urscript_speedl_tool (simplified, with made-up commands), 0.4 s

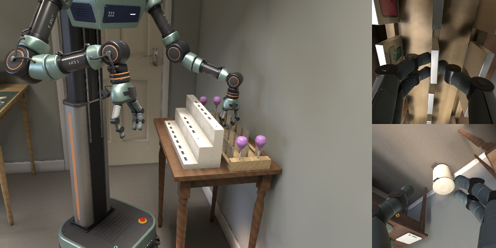R -155 365 854, 18 98 -10, 45 0 89, 56, tips 0 -37 145, 12 36 146, -12 36 146. L 245 546 1390, -4 100 -1, 97 4 24, 5, tips 0 12 145, 12 -11 146, -12 -10 147. Base. Camera 630, 2 37 93, 100 -6 0

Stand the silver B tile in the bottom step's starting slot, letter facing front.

right: speedl(in_tool([0.000, 0.000, 0.000, 0.00, 0.00, 0.00]), a=5)
right: rq_move(141)
right: set_thumb([0.000, 0.000, 0.000])
right: set_index([0.000, 0.000, 0.000])
right: set_middle([0.000, 0.000, 0.000])
left: speedl(in_tool([0.005, -0.008, -0.165, 0.00, -0.02, -0.70]), a=5)
left: rq_move(255)
left: set_thumb([0.000, 0.000, 0.000])
left: set_index([0.000, 0.000, 0.000])
left: set_middle([0.000, 0.000, 0.000])
set_base([0.000, 0.000, 0.000])
